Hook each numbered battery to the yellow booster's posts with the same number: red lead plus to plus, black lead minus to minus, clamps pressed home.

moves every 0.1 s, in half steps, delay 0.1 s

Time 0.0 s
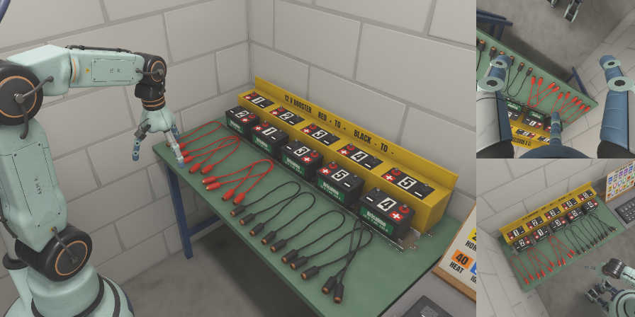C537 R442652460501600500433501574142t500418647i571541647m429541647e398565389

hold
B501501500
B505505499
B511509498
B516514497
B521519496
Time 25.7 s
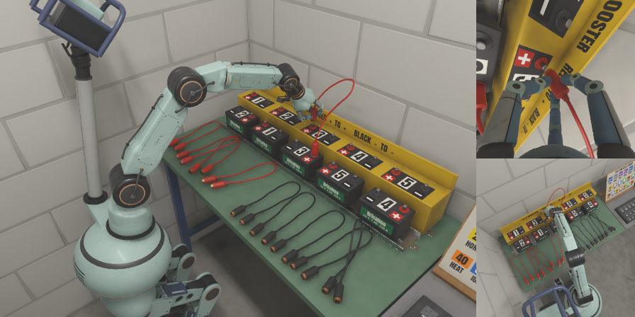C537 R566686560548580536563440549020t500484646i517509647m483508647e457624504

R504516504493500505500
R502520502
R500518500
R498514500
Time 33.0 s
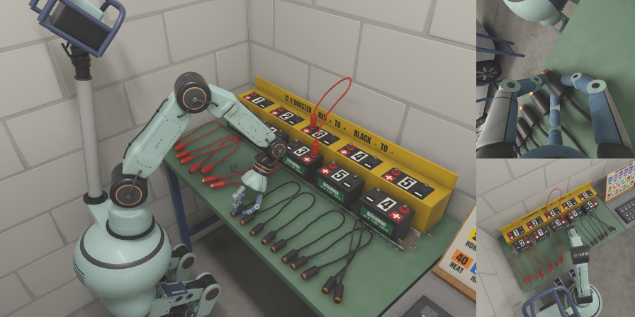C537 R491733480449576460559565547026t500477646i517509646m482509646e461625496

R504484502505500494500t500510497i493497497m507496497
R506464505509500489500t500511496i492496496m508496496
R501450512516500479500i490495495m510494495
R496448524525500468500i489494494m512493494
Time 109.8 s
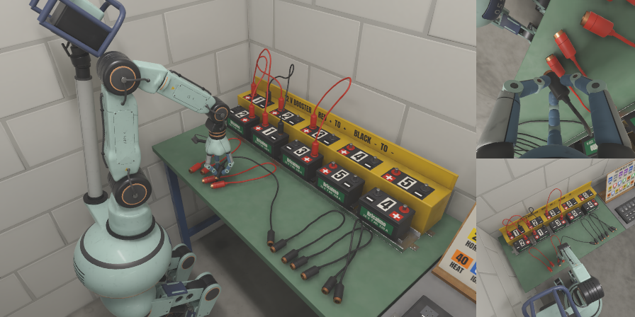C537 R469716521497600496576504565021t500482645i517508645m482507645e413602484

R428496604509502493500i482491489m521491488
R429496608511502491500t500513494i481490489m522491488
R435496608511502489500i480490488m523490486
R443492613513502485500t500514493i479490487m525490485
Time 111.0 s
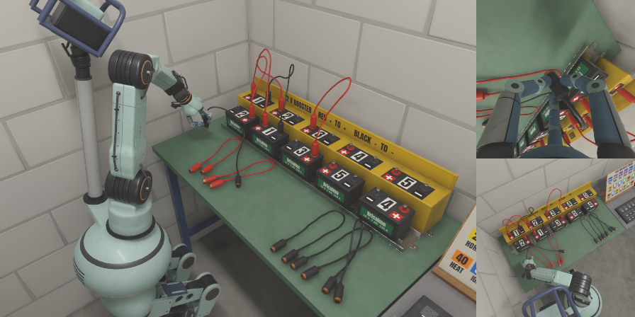C537 R460703594542585532568447551020t500484645i516508644m482507645e420606500

R584456588507500491500
R589460579
R591466573t500514492m528490482
R586482567
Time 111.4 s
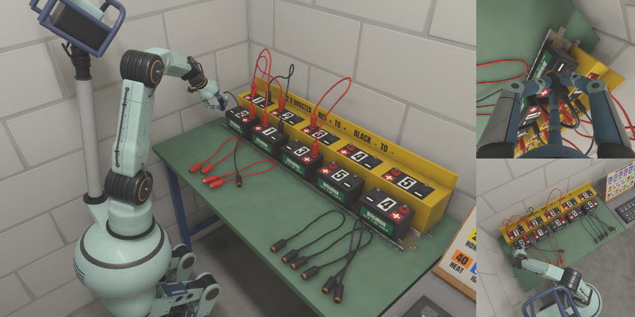C537 R479695611545583534566444550019t500484645i516508644m482507645e425612513

R573496557
R556504544
R539508530t499514493i474489484m529491482
R521504514
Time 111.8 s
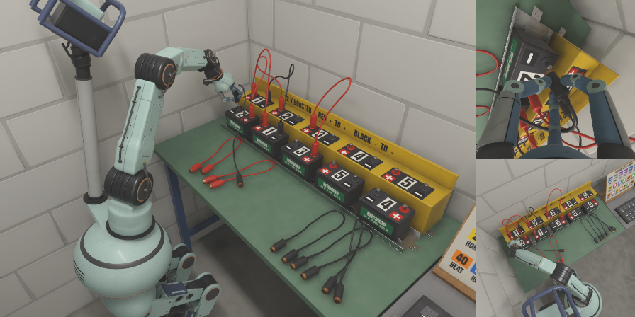C537 R492695621545583534566444550019t500484644i516508645m482507645e431619523

R508502505t500518491i476487485m526488484
hold
hold
hold
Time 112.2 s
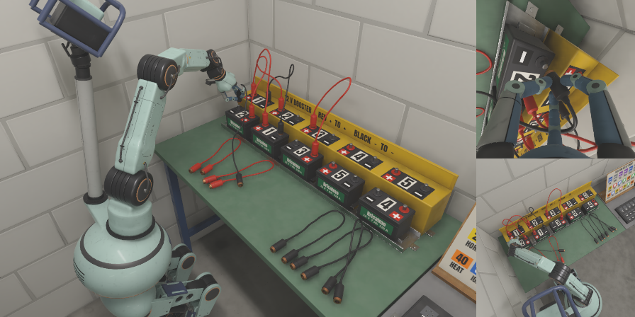C537 R493695622545582534566443550019t500485645i516508645m482507645e431620523

hold
hold
R496508502498498500500
R493518505496498502500
R496520504496500502500
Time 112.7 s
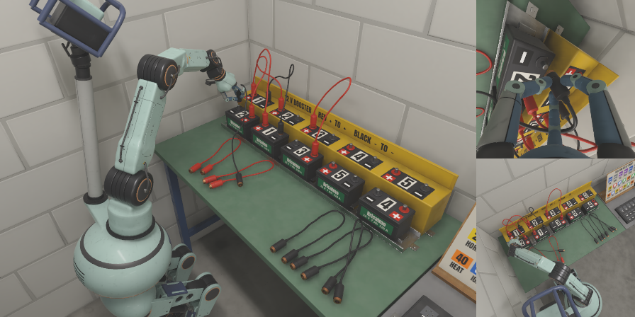C537 R492696622545583534565444551019t500485645i516508645m482507645e432620524

R498518502
R500516500
R500514500
R500508500
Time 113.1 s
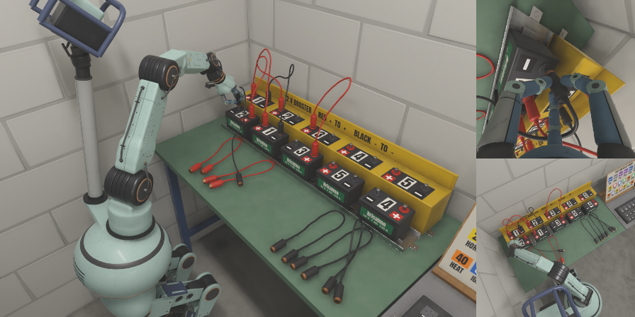C537 R492700622545583532566445551019t500485645i516508645m482507645e432621526

hold
hold
R502510500
R500518500
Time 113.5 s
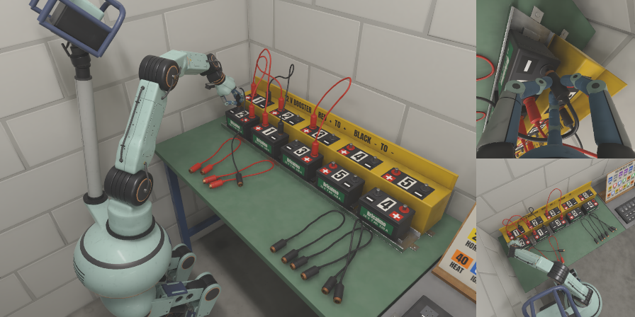C537 R492701622545583532566445551019t500485645i516508645m482507645e432621526

R500524500
R502524500t500517490i475486484m527488483
R502528500
R502532502
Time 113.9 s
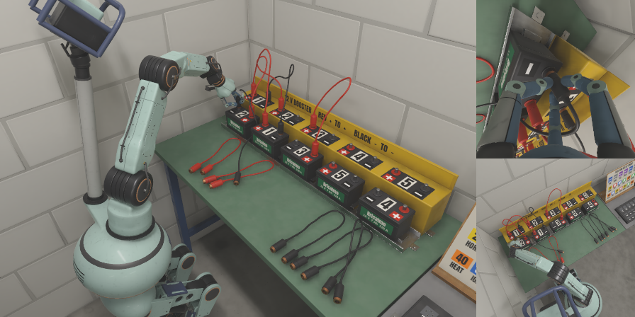C537 R491703622545583533566444551018t500487644i516510645m482508645e432622526

R502530502
hold
hold
R502510500498500502500t500511494i481488489m521489489
R500500500500500500500t500504498i493496497m508496497
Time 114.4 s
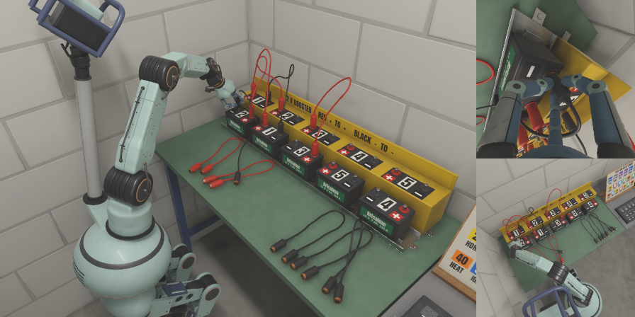C537 R491704622545583533565444551018t500488643i516510645m482508645e432622526

R500494500t500499500i500501500m499501500
R500490500t500498500i502502500m498502500
R500476500t500497500i502502500m498502500
R498458498
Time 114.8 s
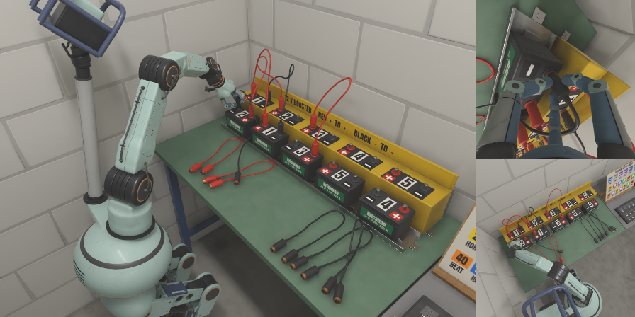C537 R491701622546583533565444551024t500484644i519511645m480510645e432621525

R491440493500498502500
R477426484500498504500t500497500
R453422463497498508500t500495501i501501500m500501500
R433430441493498511500t500489502i506503501m496504501
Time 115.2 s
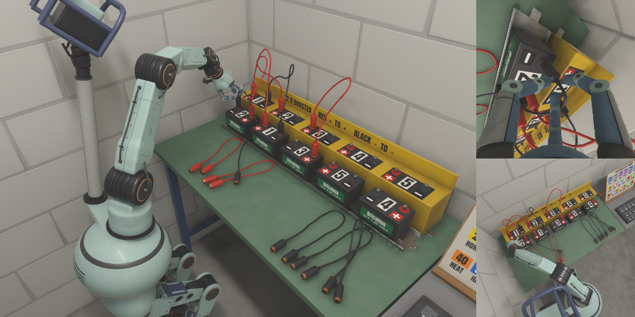C537 R487688619543584534566445551027t500482644i519512645m479510645e428615518

R438458414484492519500t500490502m495504501
R450484393475486528500
R469498381471480533500t500497501
R487502380467476535500m499501500
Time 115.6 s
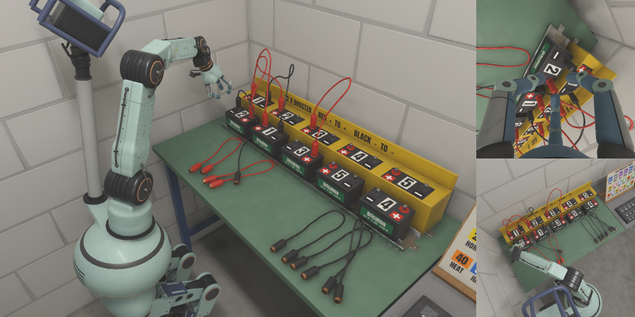C537 R474681596524594523568467565041t500471646i525514646m475514646e424608503

R503504384463474535500
R514512393461472532500
R526530398461470528500
R536550401459470526500
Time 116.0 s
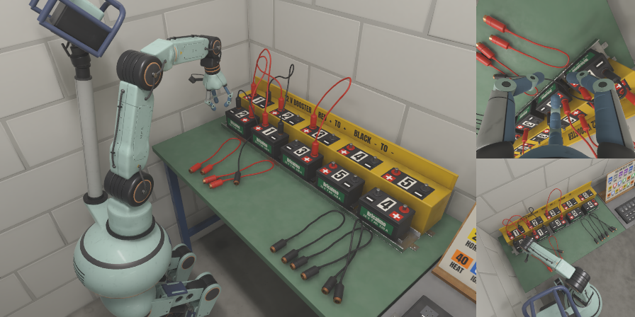C537 R475682574501600502559498581042t500471647i525514646m475514646e427608502

R541568406459470524500
R545580410460470520500
R543588410460470516500
R540590413461470512500
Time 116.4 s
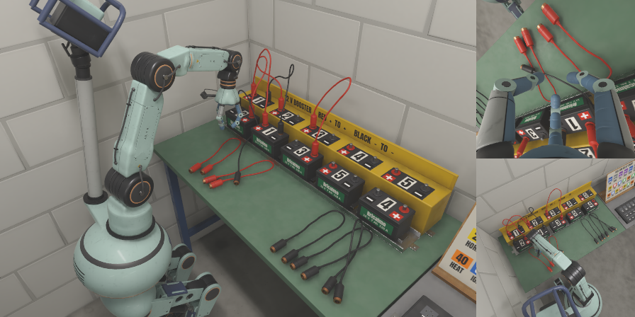C537 R483697553487595472537530588042t500471647i525514646m474515646e436614509

R536588421463474510500
R529582428467478507500
R521564448476482504500
R513546465484488502500
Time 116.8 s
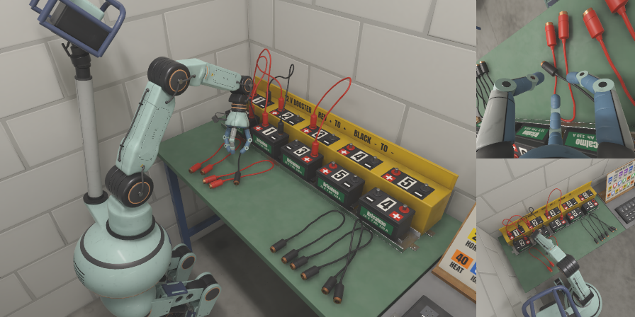C537 R490715536488584447518554582042t500471647i525514646m474515646e444621515

R508524483492494501500
hold
R500500500
hold
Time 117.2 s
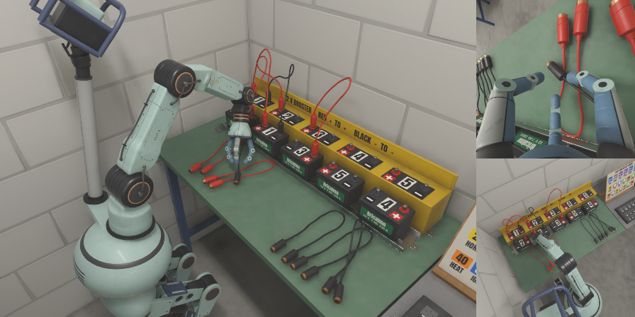C537 R491719532489581443514559580042t500471647i525514646m474515646e446622516

hold
R499510490496500500500
R498522480490498499500
R497536474490496501500
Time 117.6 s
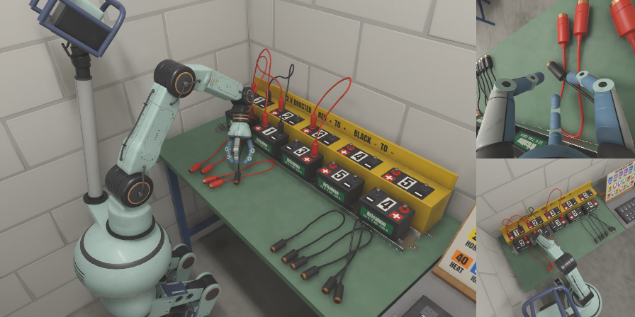C537 R491720531489580441514560579042t500471647i525514646m474515646e446623517

R497546474492498501500
R498542480
R497534490498500500500
R499528494
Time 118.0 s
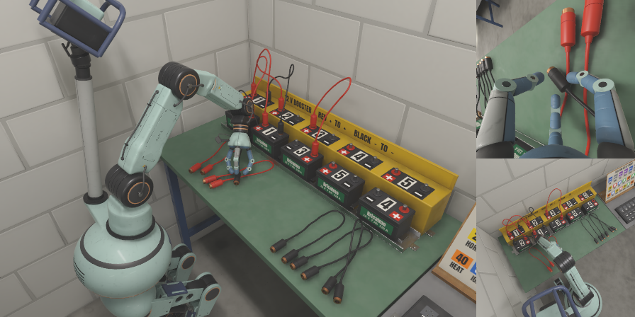C537 R490730526490577436512564576042t500471647i525514646m474515646e449626519

R498524496t500506500i495497500m505498500
R500516498t500512500i490494500m510494500
R500510500t500512500i490495501m510496501
Rt500499500i489496501m510496501
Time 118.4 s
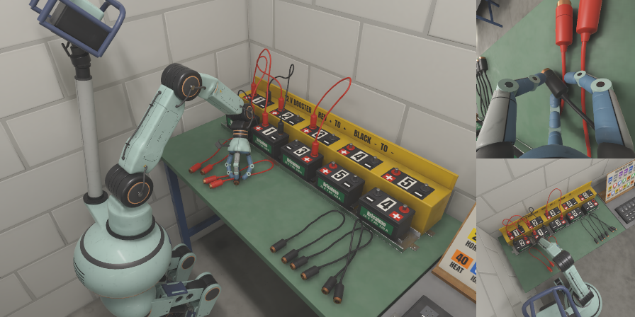C537 R490733525490576436513565575031t500475648i521510647m480510646e450627520

Rt500508497i495499498m504499498
R502510498t500513496i490496495m507496496
Rt500515495m508497495
Rt500515495i489496495m509496496
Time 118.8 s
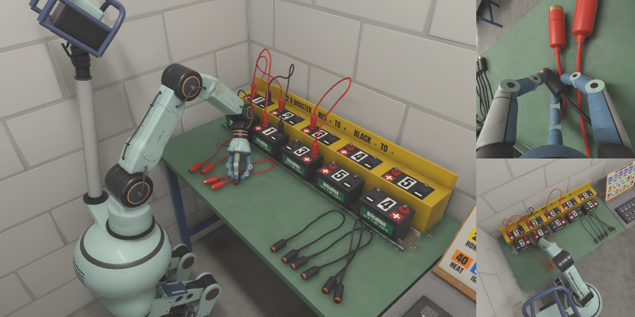C537 R490733525489576436512565575026t500475648i518508647m484508646e450628520

Rt500516495i488495495
Ri487494494m510495495
Rt500517494i486494493m511494494
Rt500518493i485493492m512493493
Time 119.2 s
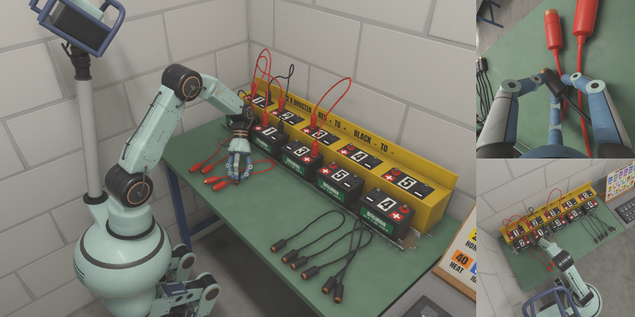C537 R490733525489576436512565575025t500475648i518509647m485508646e450628520

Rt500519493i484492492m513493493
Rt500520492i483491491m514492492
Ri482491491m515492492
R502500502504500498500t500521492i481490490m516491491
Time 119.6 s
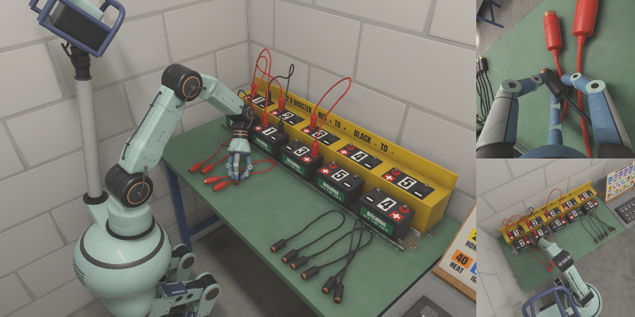C537 R490733525489576436512565575024t500476648i517509646m485508646e450628520

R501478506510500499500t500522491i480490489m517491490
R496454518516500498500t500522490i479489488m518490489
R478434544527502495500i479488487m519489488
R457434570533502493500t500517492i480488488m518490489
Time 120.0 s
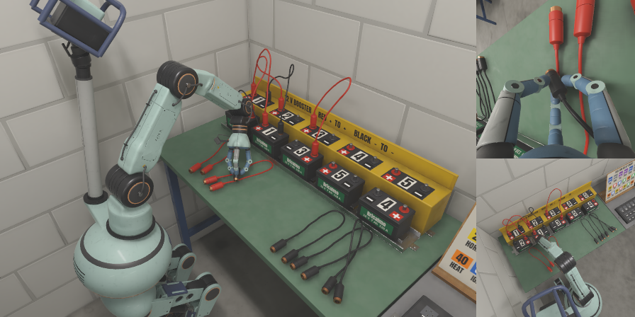C537 R488725530491583445514555582020t500482646i516510646m485508645e444621515

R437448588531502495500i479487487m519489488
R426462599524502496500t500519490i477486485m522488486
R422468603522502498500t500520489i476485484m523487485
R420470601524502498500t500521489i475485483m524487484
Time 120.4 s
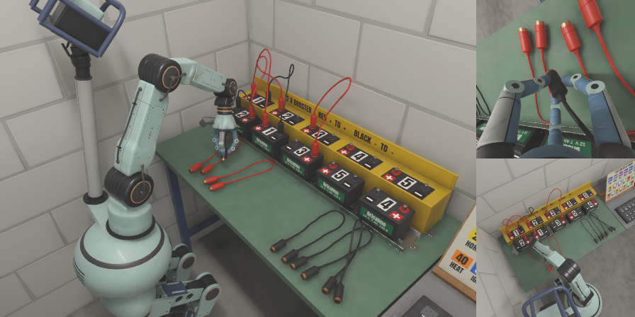C537 R473715552494593463517537591019t500482646i516510646m485508645e434615512

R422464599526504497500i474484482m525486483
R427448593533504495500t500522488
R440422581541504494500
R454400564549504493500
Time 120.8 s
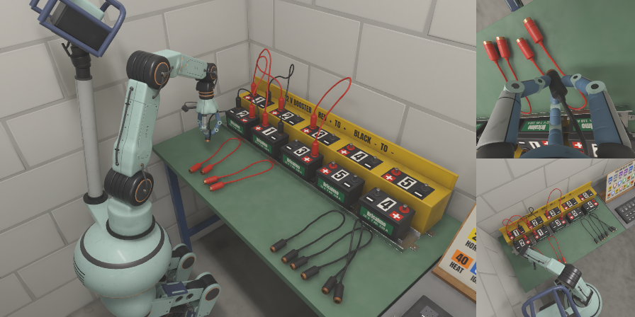C537 R458704573498599486520514597019t500483646i516510646m485508645e426610507

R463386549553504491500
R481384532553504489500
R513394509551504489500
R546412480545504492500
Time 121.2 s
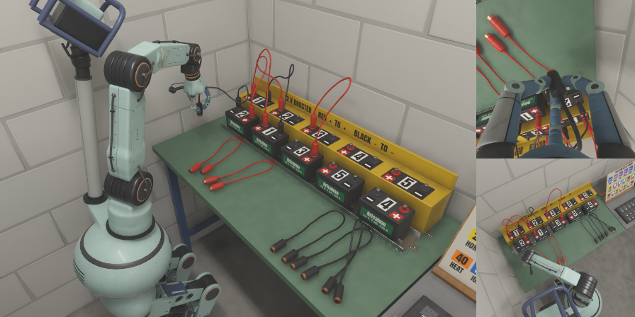C537 R455679581507596526522474594019t500483646i515510646m485508645e417603486

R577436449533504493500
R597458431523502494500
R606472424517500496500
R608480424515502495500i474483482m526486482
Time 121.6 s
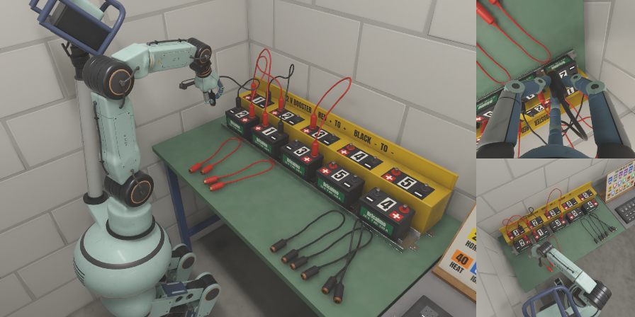C537 R474668568511589544522455586019t500483646i515510646m485508645e408601478

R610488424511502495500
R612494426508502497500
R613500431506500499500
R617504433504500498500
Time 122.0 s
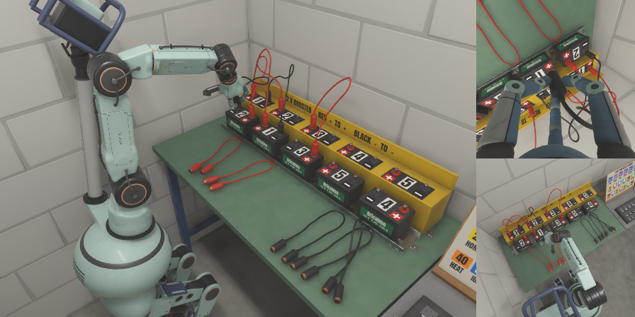C537 R498666552512585551522448582019t500483646i515510646m485508645e412602485

R619508435504502496500
R618508439504502496500
R622508445504500498500
R621510469504500498500
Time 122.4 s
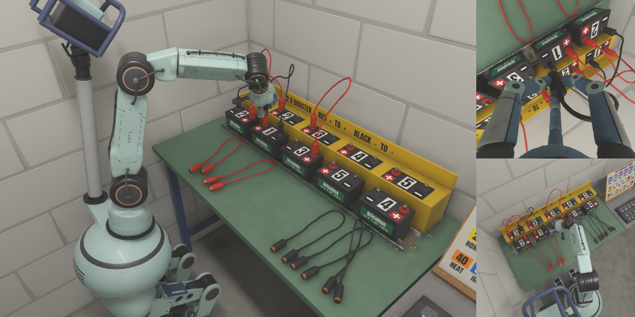C537 R525667538513583554521445581018t500484646i516510646m485508645e431607490

R613512515
R597510562
R573508599
R555508622
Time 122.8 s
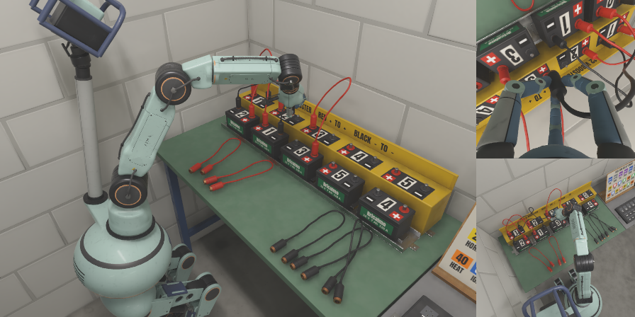C537 R546669548513583554521444580018t500484646i516510646m486508645e453618495

R542508629
R534524622t500520489m526487482
R524556601
R515574572
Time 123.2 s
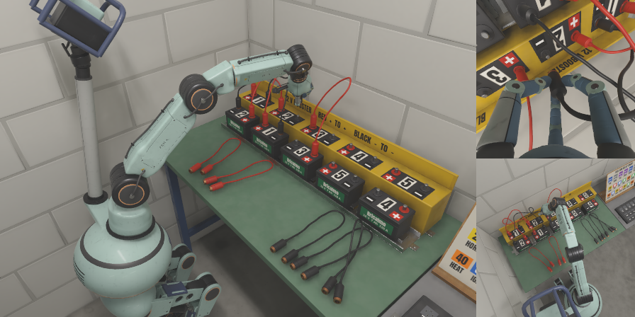C537 R555678574514583554521444580018t500484646i516510646m486508645e466633506

R506566541
R500542518
R499518506t500519489i474485483m523486484
Rt500514493i480488489m517490490
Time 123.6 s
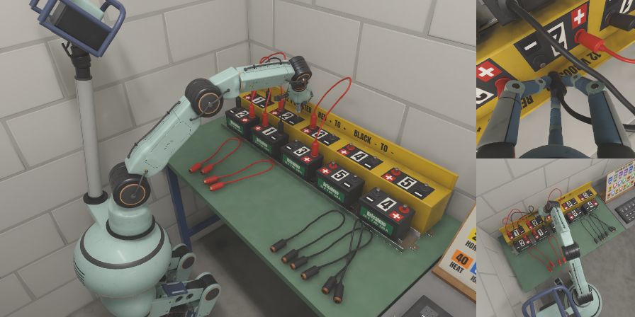C537 R556686578514583554521444580018t500484646i516510646m486508645e468636509

hold
hold
Ri480488488
hold
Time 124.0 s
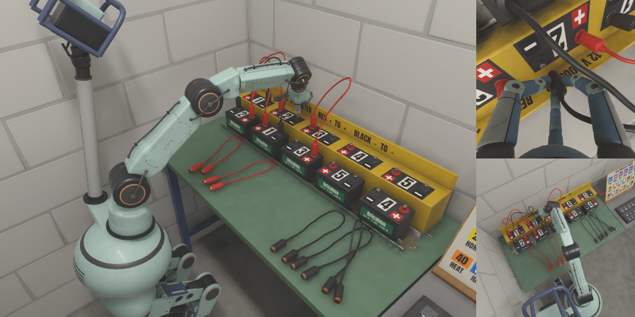C537 R556686578514583554521444580019t500484646i516510646m486508645e467636509

hold
R498500500
R494500501 B501498500
R490500501 B503497500
R488502501 B505495500
R484500502 B506494500
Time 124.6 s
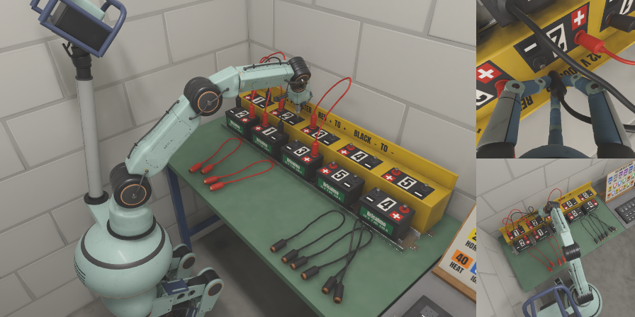C537 R556686578514583555521444580019t500484646i516510646m486508645e467634508

R480498502 B507493500
R476500502 B508492500
R474500503 B510490500
R472500503 B511489500
